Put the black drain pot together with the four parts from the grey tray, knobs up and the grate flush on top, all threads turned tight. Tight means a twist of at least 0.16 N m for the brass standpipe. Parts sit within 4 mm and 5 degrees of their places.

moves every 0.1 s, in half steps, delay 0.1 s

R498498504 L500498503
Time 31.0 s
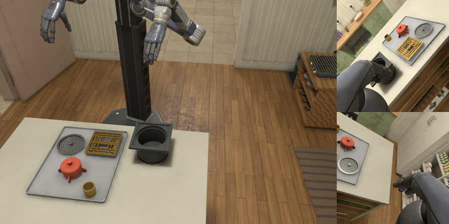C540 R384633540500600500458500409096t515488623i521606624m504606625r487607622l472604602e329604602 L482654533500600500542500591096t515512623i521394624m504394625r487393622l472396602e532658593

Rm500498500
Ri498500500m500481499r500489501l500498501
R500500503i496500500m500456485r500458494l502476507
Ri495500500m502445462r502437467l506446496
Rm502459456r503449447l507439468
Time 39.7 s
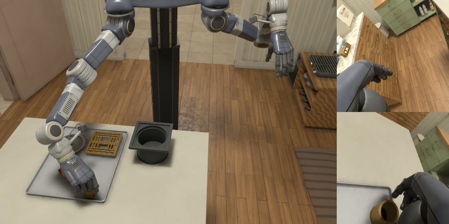C540 R428713403500600500578500438037t515511624i515582625m506544574r490541566l479539560e414651492 L607654507500600500487500599096t515512623i521394624m504394625r487393622l472396602e618659585

R498502504
hold
hold
Rt500504500i500496500
Ri500495500
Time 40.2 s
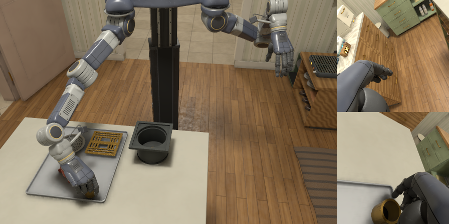C540 R428714403500600500578500438037t515511625i515582625m506544574r490541566l479539560e415652492 L607654507500600500487500599096t515512623i521394624m504394625r487393622l472396602e618659585

Rt500504500i500495500
Rt500504500i500495500
Rt500504500i500495500
Rt500504500i500495500
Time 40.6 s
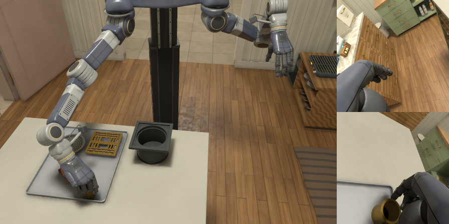C540 R428714403500600500578500438028t515516625i515576625m506544574r490541566l479539560e415652492 L607654507500600500487500599096t515512623i521394624m504394625r487393622l472396602e618659585

Rt500504500i500495500
Rt500499500i500495500
Rt500505499i500495499r500500499
Rt501511498i501491498m500500497r500500497l500500498
R500496503t501516497i501487497l501500497
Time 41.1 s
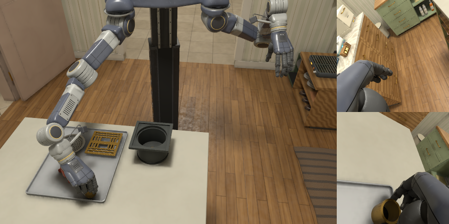C540 R428714403500600500578500438025t515518624i515572625m506543574r490541566l479539560e415652492 L607654507500600500487500599096t515512623i521394624m504394625r487393622l472396602e618659585

R500484503500498500500m500500497r500500497
R501466504500496500500t501516497i501486497m500500497r500500497l501501497e490482497
R506440508500492500500m500500497r500500497e481476502
R516418518500484500500m500500497r500500497l500500498e475472504
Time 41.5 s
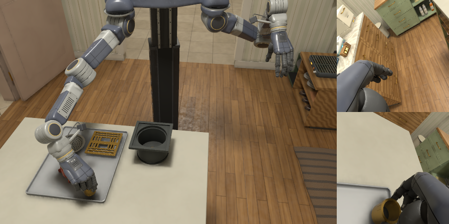C540 R428709403500600501579500439023t515520624i515572625m506544569r490541562l479540556e414650492 L607654507500600500487500599096t515512623i521394624m504394625r487393622l472396602e618659585

R536412533500478500500i502485497m500500497r500500497l500500498
R551424549500472500500
R565442561500468500500m500500497r500501497l500501498
R573454568502468499500
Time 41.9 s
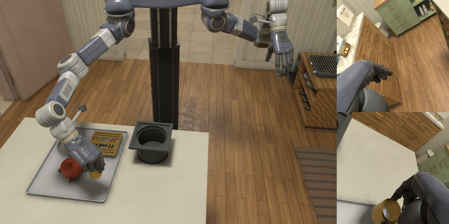C540 R437692411499600500589500455023t515520624i515571625m506544566r490540559l479540553e406646495 L607654507500600500487500599096t515512623i521394624m504394625r487393622l472396602e618659585

R574460569502468499500e485504514
R576460568500468497500m500501498r499501499l500501499e491498507
R577460569502466499500e500498500
R574460569502466499500e505498496
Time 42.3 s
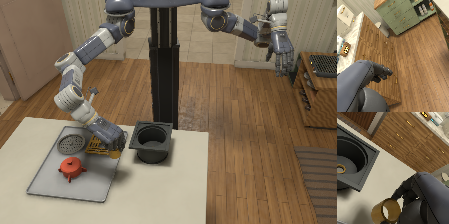C540 R454684425500600500597500478023t515520624i515571625m506544563r490542557l478541552e402647498 L607654507500600500487500599096t515512623i521394624m504394625r487393622l472396602e618658585

R576460568502468499500r500501499e508494491
R576460568500468500500e513492487
R576460568500468500500e518490484
R573462568502468499500e521488481
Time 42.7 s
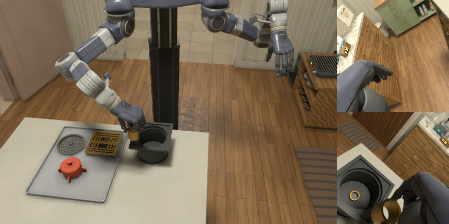C540 R470675440499600500600501503023t515520624i515571625m506545563r490543556l478541551e403646497 L607654507500600500487500599096t515512623i521394624m504394625r487393622l472396602e618659585

R564468559502472499500t500515498
R550478548502476499500
R529496528500484497500
R510514513499492498500
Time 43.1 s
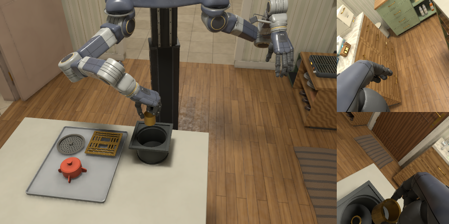C540 R483670451500600501597500522023t515520625i515571625m506545563r490543556l478541551e408645493 L607654507500600500487500599096t515512623i521394624m504394625r487393622l472396602e618659585

R501514504500496500500
hold
hold
hold
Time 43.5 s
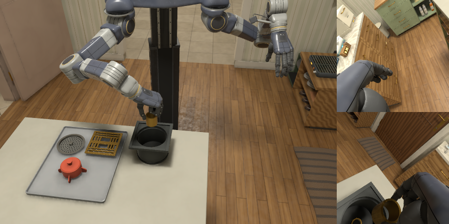C540 R484672452500600501597500525023t515520625i515571625m506545563r490543556l478541551e409646493 L607654507500600500487500599096t515512623i521394624m504394625r487393622l472396602e618659585

R498502504 L500504503
R498516504e500514500 L498516501e500518497
R498532501e502530499 L497532502e500534497
R498542501e502542499 L497544502e499544498
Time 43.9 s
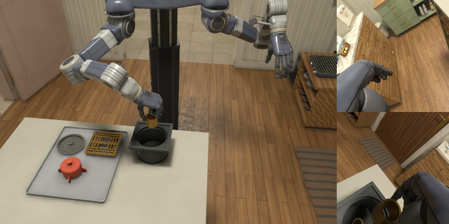C540 R484675452500600501597500525023t515520625i515571625m506545563r490543556l478541551e409647493 L607657507500600500487500599096t515512623i521394624m504394625r487393622l472396602e618660585

R498546501e502544499 L498548501e498546501
R498542501e502542499 L500542503e500542500
R500528503e502534496 L500528503e506532495
R500510503
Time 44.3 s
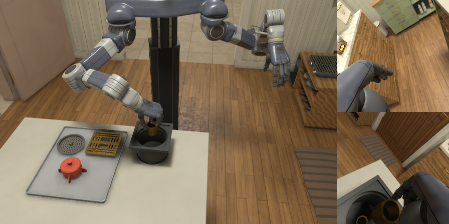C540 R484685452500600501597500525023t515520625i515571625m506545563r490543556l478541551e409657493 L607667507500600500487500599096t515512623i521394624m504394625r487393622l472396602e617670585

hold
hold
L497502502
hold
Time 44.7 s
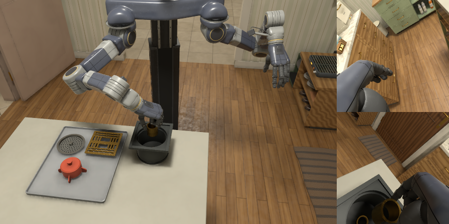C540 R484685452500600501597500525023t515520625i515571625m506545563r490543556l478541551e409659493 L607667507500600500487500599096t515512623i521394624m504394625r487393622l472396602e618672585

R498500501500496500500
R498498501500482500500
R498498504500462500500
R500498503500440500500
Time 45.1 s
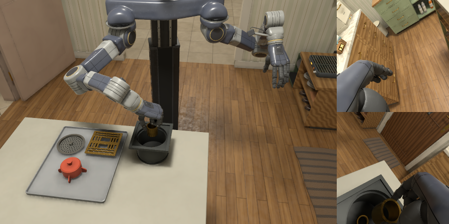C540 R484685452500600501594500534023t515520625i515571625m506545563r490543556l478541551e410659492 L607668507500600500487500599096t515512623i521394624m504394625r487393622l472396602e618672585

R498498501500426500500t500515497
R500498503500432500500e554462468
R500500503500450500500e537456476
R497502502500470500500 L498498504
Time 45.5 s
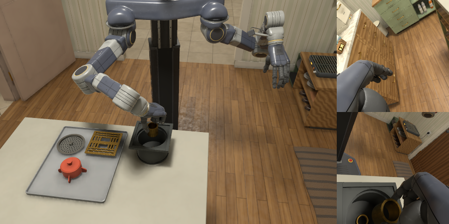C540 R484686452499600501567500574023t514520625i515572625m506545563r490543556l478541551e421654486 L607668507500600500487500599096t515512623i521394624m504394625r487393622l472396602e618672585

R495510504500484500500
R494524505500484500500e508492497
R492536503498478501500e512488493
R494538502498472501500e521500494
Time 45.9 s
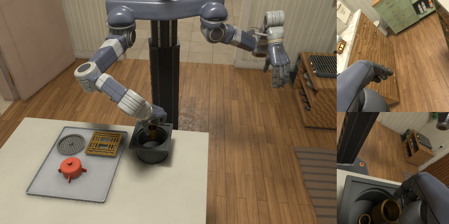C540 R483690452499600501554500584023t514520625i515572625m506545563r490543556l478541551e424650484 L607668507500600500487500599096t515512623i521394624m504394625r487393622l472396602e618672585

R498540504501466502500e531506494
R498542504500464500500e533498490
R498542504500464500500e533492490
R498538501500466500500e534500494
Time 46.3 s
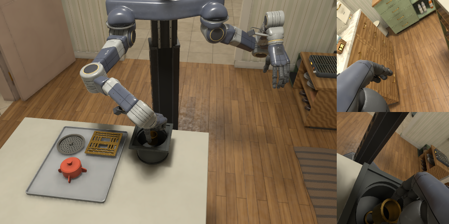C540 R483699453499600501531500595023t514520625i515572625m506545563r490543556l478541551e429650483 L607668507500600500487500599096t515512623i521394624m504394625r487393622l472396602e618672585

R498536501500468500500e534504494
R497530502500474500500
R497522502498482501500
R497518502499488498500
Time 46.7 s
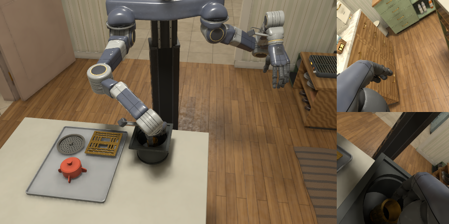C540 R483707453498600501509500600023t514520625i515572625m506545563r490543556l478541551e435650481 L607668507500600500487500599096t515512623i521394624m504394625r487393622l472396602e618672585

R498516504499492498500
R498512501
R498508501
R497506502
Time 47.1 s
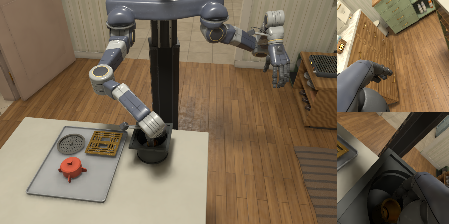C540 R483710453499600500504500600023t514520625i515572625m506545563r490543556l478541551e437652481 L607668507500600500487500599096t515512623i521394624m504394625r487393622l472396602e618672585

R500504503
R500504503
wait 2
R498504501500522500500t501519495i503481495
R498504501500548500500t501520495i503480495
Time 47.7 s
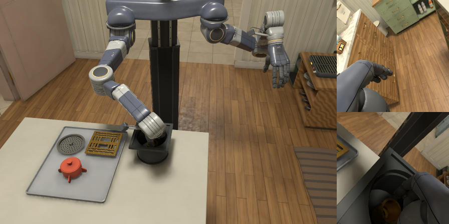C540 R483711453499600500505500600023t514520625i515572625m506545563r490543556l478541551e437652481 L607668507500600500487500599096t515512623i521394624m504394625r487393622l472396602e618672585

R498504501500576500500e438520518
R498504501500598500500
R498504501500608500500e402530543
R498502501502610499500
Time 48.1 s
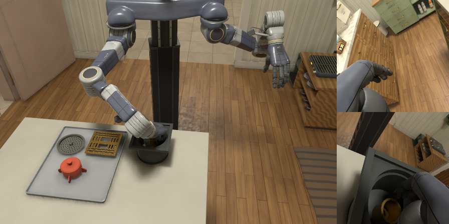C540 R483711453498600500554501584023t513520624i516571625m506545563r490543556l478541551e424656485 L607668507500600500487500599096t515512623i521394624m504394625r487393622l472396602e618672585

R498502501500610497500e404524559
R497504502499608498500
R497502502500606500500t504520495
R497502502500602500500e440492549
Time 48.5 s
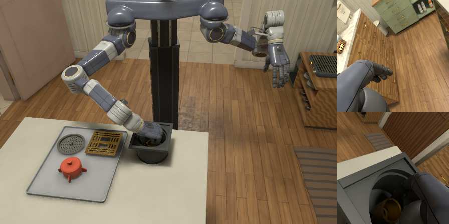C540 R483711453499600501598501520023t513520624i516571625m506545563r490543556l478541551e404661497 L607668507500600500487500599096t515512623i521394624m504394625r487393622l472396602e618672585

R498502501499592498500
R498502504500582497500
R498504504502576499500e487494513
R498504504501576502500
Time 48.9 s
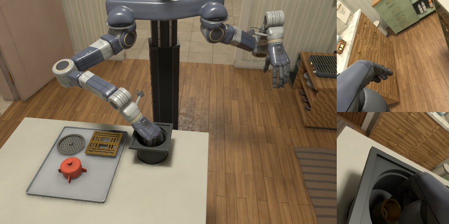C540 R483711452501600501588500453023t514521624i516572625m506545563r490543556l478541551e394658505 L607668507500600500487500599096t515512623i521394624m504394625r487393622l472396602e618672585

R499504506501578502500
R499504506500580500500
R499504506500590500500
R498504504500600500500
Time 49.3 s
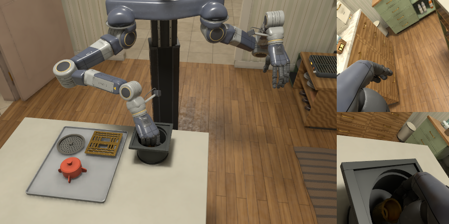C540 R483711452501600501549500413022t513521624i515572625m506545563r490543556l478541551e395660504 L607668507500600500487500599096t515512623i521394624m504394625r487393622l472396602e618672585

R498504504500606500500e583532448
R501504504501608502500
R501504504501608502500e606526451
R501504504501610502500t504519496e604508455
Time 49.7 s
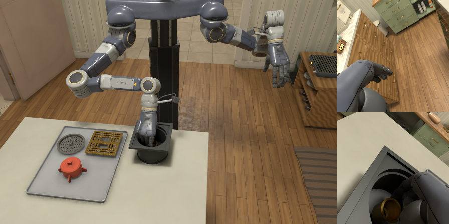C540 R483711452502600499474500403022t514521624i515572625m506545563r490543556l478541551e412668495 L607668507500600500487500599096t515512623i521394624m504394625r487393622l472396602e618672585

R501504504501610502500e593466450
R501504504501608502500e581414447
R501504504500608500500e577396455
R500504503500606500500e568416473
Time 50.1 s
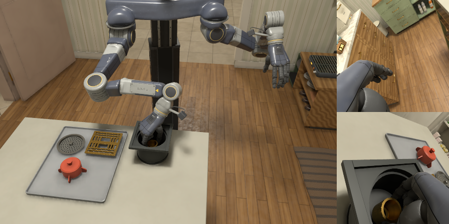C540 R483711453500600498413500452022t515521624i515572625m506545563r490543556l478541551e431660484 L607668507500600500487500599096t515512623i521394624m504394625r487393622l472396602e618672585

R500502503502588499500e550446486
R501502502502564499500e534470494
R501502502500534497500
hold
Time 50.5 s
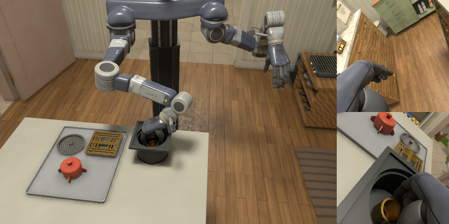C540 R483711453499600498401499514022t515521624i515572625m506545563r490543556l478541551e442647480 L607668507500600500487500599096t515512623i521394624m504394625r487393622l472396602e618672585

hold
R501502502500502500500
hold
hold
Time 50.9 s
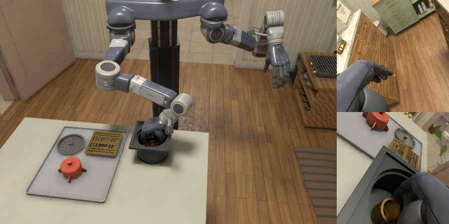C540 R483711453499600498402499519023t515521624i515572625m506545563r490543556l478541551e443647480 L607668507500600500487500599096t515512623i521394624m504394625r487393622l472396602e618672585

hold
R500504503e506478498
Re510456497
Re513448500
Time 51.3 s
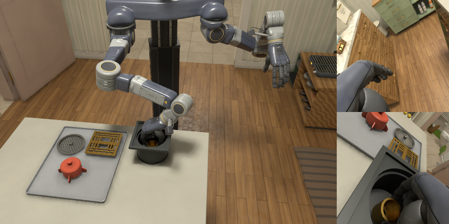C540 R483711453499600498402499519022t516521624i515572625m506545563r490543556l478541551e443645480 L607668507500600500487500599096t515512623i521394624m504394625r487393622l472396602e618672585

Re518450501
Re520456502
R501504502500498497500t501512498i501486497e520464502
R500504503500496497500t500503500i500497500e514476502
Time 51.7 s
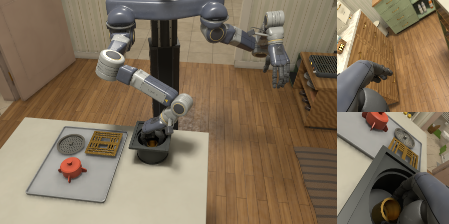C540 R483711453499600498402499519023t516521624i515572625m506545563r490543556l478541551e447634480 L607668507500600500487500599096t515512623i521394624m504394625r487393622l472396602e618672585

R500504503502494499500t500499500i500501500e506492501
R500504503502492499500t500498500i501502500
R500502503500484500500t500497500i501503500
R498500501499468498500t500495500i500505500m500500501r500500501l500500501
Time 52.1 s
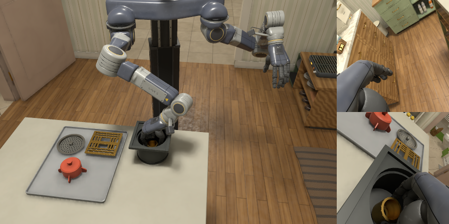C540 R483712453500600499401500515025t516519624i515574626m506545563r490543556l478541551e448630480 L607668507500600500487500599096t515512623i521394624m504394625r487393622l472396602e618672585

R498498501499448498500m500499506r500500503
R496498501500422500500m500498507r500499503l501498505e475468507
R497498502500404500500m500499507r500498506l500499503
R497498502499398498500t499500500m500500506r500499504e451456515
